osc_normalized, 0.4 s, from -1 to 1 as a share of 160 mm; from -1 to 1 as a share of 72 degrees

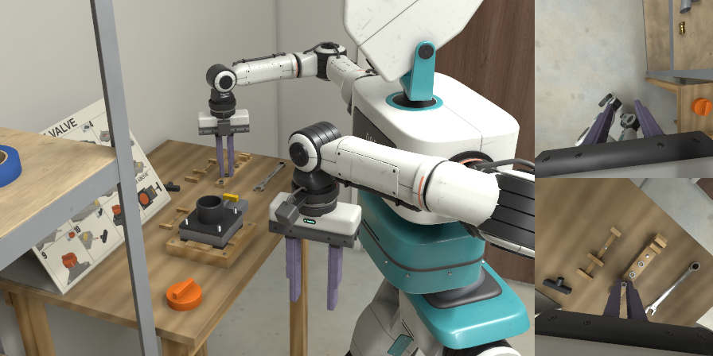R 338 -511 28, 0 0 -100, -99 13 0, 12. L 330 230 168, 0 0 -100, 81 -58 0, 50. Base. Camera 583 1008 804, -20 -86 -46, -97 24 -2

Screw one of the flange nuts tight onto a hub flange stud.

[0.008, 0.047, 0.143, 0.000, 0.000, 0.053, 1.00, 0.000, 0.000, 0.000, 0.000, 0.000, 0.000, 0.22, 0.000, 0.000, 0.000]
